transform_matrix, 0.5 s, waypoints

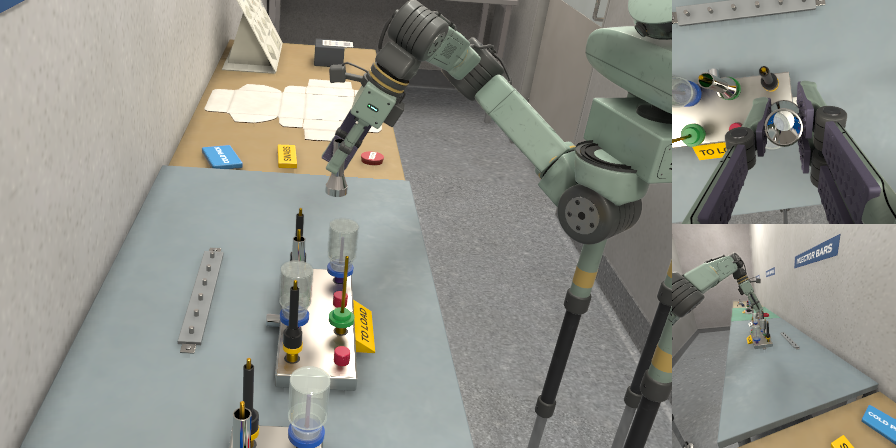R 706 -64 253, 40 -16 -90, -36 -93 0, 20. Base. Camera 1009 981 715, -25 -84 -47, -97 25 7
matrix: 0.843 -0.358 0.401 0.706 -0.322 -0.934 -0.158 -0.064 0.431 0.004 -0.902 0.253; gripper: 0.020
base: 0.000 0.000 0.000

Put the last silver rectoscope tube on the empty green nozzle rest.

matrix: 0.874 -0.239 0.424 0.729 -0.215 -0.971 -0.105 0.102 0.437 0.000 -0.900 0.237; gripper: 0.016
